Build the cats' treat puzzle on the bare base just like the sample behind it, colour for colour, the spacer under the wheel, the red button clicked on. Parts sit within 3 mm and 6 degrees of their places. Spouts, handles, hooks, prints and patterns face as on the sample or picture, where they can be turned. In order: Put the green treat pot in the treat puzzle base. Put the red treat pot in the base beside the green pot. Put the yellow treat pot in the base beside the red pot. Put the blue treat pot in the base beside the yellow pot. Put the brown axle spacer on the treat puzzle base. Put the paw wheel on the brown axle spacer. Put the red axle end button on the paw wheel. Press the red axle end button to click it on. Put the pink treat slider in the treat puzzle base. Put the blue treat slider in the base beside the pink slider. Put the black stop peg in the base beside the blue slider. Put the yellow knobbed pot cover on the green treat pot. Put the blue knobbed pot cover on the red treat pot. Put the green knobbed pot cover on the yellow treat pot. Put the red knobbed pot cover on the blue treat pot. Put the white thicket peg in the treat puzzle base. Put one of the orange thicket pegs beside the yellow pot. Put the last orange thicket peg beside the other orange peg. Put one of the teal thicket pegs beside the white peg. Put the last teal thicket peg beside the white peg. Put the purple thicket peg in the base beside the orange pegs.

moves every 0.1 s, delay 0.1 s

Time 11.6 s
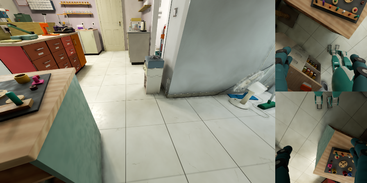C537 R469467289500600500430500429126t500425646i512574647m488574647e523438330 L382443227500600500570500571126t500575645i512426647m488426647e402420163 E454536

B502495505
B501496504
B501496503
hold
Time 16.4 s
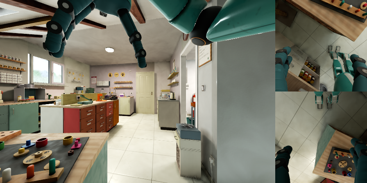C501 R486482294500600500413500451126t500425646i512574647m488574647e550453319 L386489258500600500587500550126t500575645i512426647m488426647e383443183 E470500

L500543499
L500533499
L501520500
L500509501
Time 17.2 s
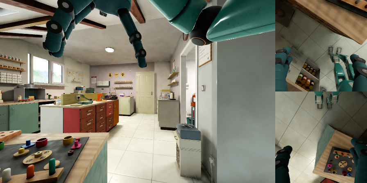C501 R486482294500600500413500451126t500425646i512574647m488574647e550453319 L386507258500600500587500550126t500575645i512426647m488426647e381448182 E470500

L500499500e499503500
Le497509500
Le495515501
Le495516501
L499500500e496514502
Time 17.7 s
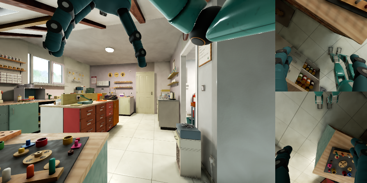C501 R486482294500600500413500451126t500425646i512574647m488574647e549453319 L386506258500600500587500550126t500575645i512426647m488426647e380453182 E470500

Le496515502
L500500500e496516504
Le496517504
L500499501500500501500e496518503
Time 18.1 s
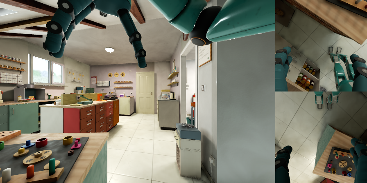C501 R486482294500600500413500451126t500425646i512574647m488574647e550453319 L386507258501600500587500550126t500575645i512426647m488426647e378460183 E470500

Le496520505
Le497519505
L500499500e498518505
L500499500e498520507
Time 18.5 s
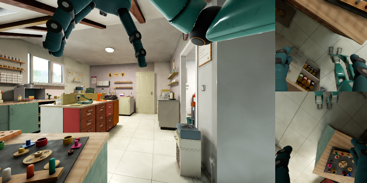C501 R486482294500600500413500451126t500425646i512574647m488574647e550453319 L386507258500600500587500550126t500575645i512426647m488426647e377468186 E470500

Le498521508
hold
hold
hold
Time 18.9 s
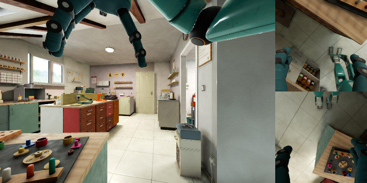C501 R486482294500600500413500451126t500425646i512574647m488574647e550453319 L386506258500600500587500550126t500575645i512426647m488426647e376473188 E470500

hold
hold
hold
B501498500
B503495501
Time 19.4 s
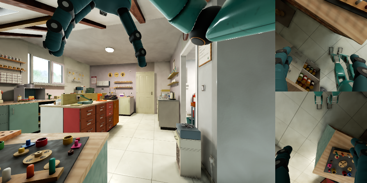C501 R486482294500600500413500451126t500425646i512574647m488574647e550453319 L386506258500600500587500550126t500575645i512426647m488426647e376473188 E470500

B505491503
B507488504
B508485504
B510481504
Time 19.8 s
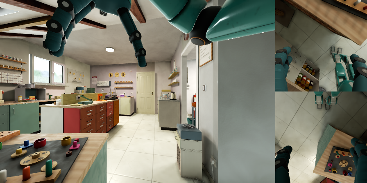C501 R486482294500600500413500451126t500425646i512574647m488574647e550453320 L386506258500600500587500550126t500575645i512426647m488426647e377473188 E470500

B512478506
B514475507
B515473507
B517470507
